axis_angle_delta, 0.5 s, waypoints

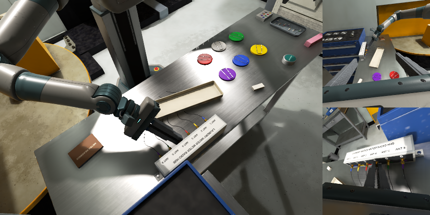R 723 -316 35, 67 39 -63, -7 -81 -58, 7. L 646 162 292, -6 -92 -38, -100 4 5, 128. Camera 901 -471 600, -46 30 -84, 67 74 -10

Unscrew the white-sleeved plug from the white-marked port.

right position: -0.1 0.2 -0.1; rotation: -1.00 0.07 0.00 59.8; gripper: 0.0
left position: 0.0 0.1 0.0; rotation: -0.69 -0.72 -0.06 0.1
